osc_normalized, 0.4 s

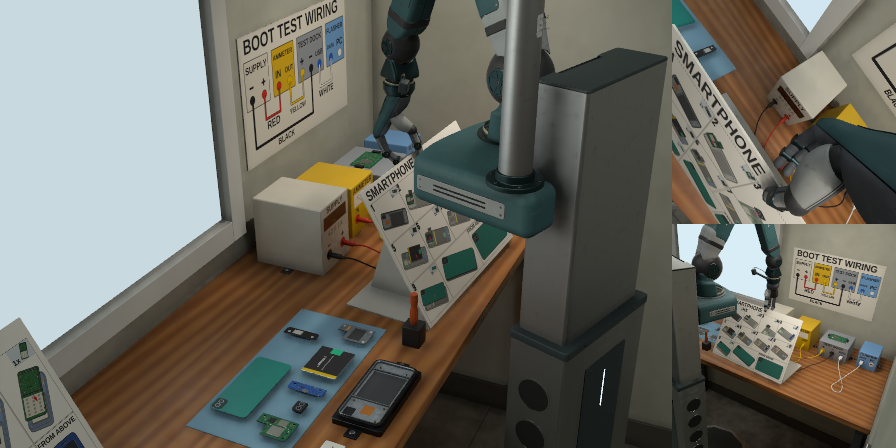R 348 -39 1079, -48 -29 -83, 74 37 -56, 25, tips 15 26 124, 21 66 125, 4 66 125. Base. Camera -764 1199 1755, 66 -61 -45, -69 -72 -4

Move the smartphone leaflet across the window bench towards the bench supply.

[0.122, 0.051, 0.239, -0.001, -0.006, 0.052, 0.46, 0.000, 0.000, 0.000, 0.000, 0.012, 0.000, 0.000, 0.012, 0.000, 0.000, 0.000, 0.000]
